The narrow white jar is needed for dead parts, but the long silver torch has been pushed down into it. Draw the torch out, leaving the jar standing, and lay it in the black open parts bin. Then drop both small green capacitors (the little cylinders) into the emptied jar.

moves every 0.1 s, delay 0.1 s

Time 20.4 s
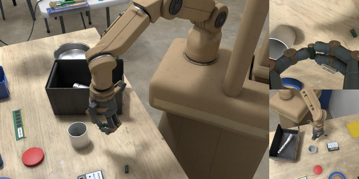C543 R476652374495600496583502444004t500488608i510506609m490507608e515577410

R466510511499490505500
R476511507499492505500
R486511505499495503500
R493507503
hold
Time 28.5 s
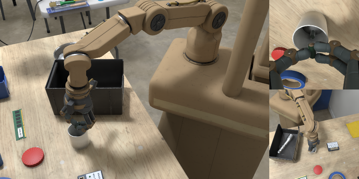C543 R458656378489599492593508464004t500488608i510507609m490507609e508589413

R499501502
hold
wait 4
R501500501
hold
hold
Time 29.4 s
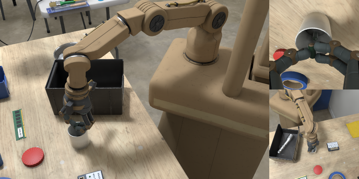C543 R457657379488599492592508463004t500488608i510507609m490507609e507589413

hold
R500500501t500503499i500498499m500498499
Rt500501500i500499500m500499500
Rt500499500i500501500m500501500
Rt500498500i500502500m500502500
Rt500497500i500503500m500503500
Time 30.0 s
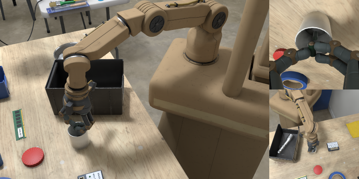C543 R457657379488599492592509463005t500488608i510507609m490507609e507590413

Rt500494500i500509500m500508500
Rt500489500i500514500m500513500
R501499502t500485500i500517500m500517500
R502491504t500485502i500516500m500516500
R502480506t500491501
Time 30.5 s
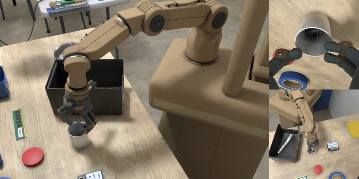C543 R457657379488599492592508463033t500474609i510522609m490522609e507589413

R503468509m500506500
R505461510
R505461510
R504465510t500500499
R503474508
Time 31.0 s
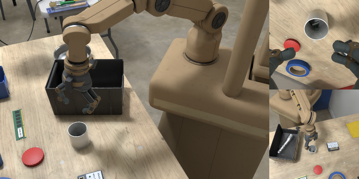C543 R459638383487599491592509463048t500468609i510530609m490530609e510577417

R502484506
R501492503
hold
hold
hold
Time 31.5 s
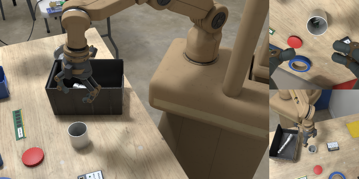C543 R459632384487599492592509463048t500468608i510530609m490530609e512574418

R500500502
hold
hold
hold
hold
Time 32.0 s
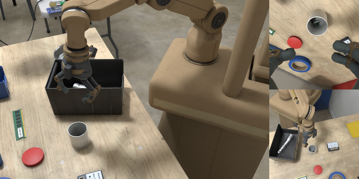C543 R459632385488599492592508463048t500468608i510530609m490530609e512574418

hold
hold
hold
hold
hold
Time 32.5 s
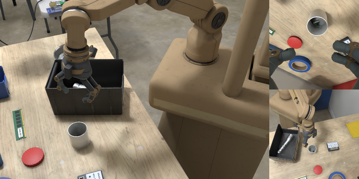C543 R459632385488599492592508463048t500468608i510530609m490530609e512574418

done
